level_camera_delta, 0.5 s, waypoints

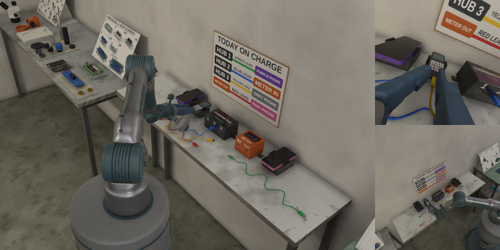R 32 1119 1642, 77 30 56, 61 -9 -79, 15. Base. Camera 2024, 1 59 80, 100 -1 0

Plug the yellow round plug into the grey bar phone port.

R497501499504500499485 B500500500
